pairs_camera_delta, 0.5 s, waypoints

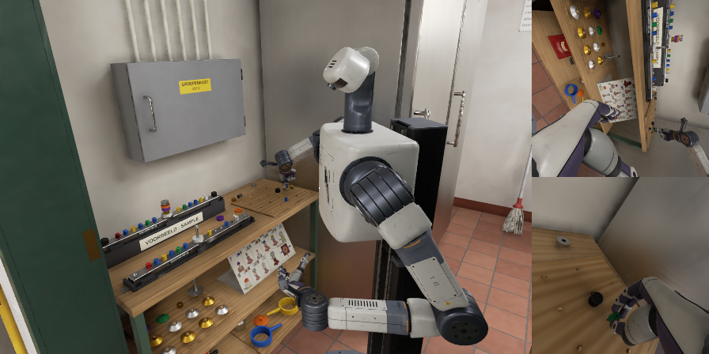R 98 48 1638, 7 89 45, 18 -46 87, 8, tips 16 35 124, 24 59 125, 6 57 125, -9 41 57, -21 40 52. L 90 276 1014, 22 -57 79, 63 -53 -56, 96, tips 15 12 123, 21 -106 124, 4 -106 125, -13 -107 122, -28 -104 102. Base. Camera 662, -4 -94 -34

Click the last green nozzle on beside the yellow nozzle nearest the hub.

R: position x=-70 y=+13 z=-92 rotation rx=-0.9 ry=-11.6 rz=-3.9 grip=-8 thumb thumb_x=+1 thumb_y=+10 thumb_z=-3 index index_x=-1 index_y=-5 index_z=-2 middle middle_x=+0 middle_y=-5 middle_z=-2 ring ring_x=-1 ring_y=+2 ring_z=-1 little little_x=+0 little_y=+1 little_z=-1 | L: position x=+0 y=+0 z=+0 | base forward=+0 left=+0 turn_left=+0.0
